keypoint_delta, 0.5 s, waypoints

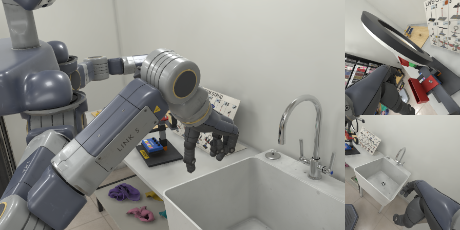R 38 333 618, -12 98 13, 75 0 66, 55, tips 15 12 124, 23 82 126, 6 82 125, -10 40 66, -22 39 59. L -122 513 1539, -30 95 -11, 34 0 -94, 62, tips 15 5 124, 15 -99 126, 6 -44 74, -10 -40 66, -21 -40 59. Base. Camera 828, -3 36 93, 100 8 0

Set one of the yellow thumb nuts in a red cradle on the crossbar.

R500500500496500497503500503t500500500i500500500m500500500r500500500l500500499 L480440397483507534567507533t500499500i500500500m500500499r500500500l500500500 B500500500
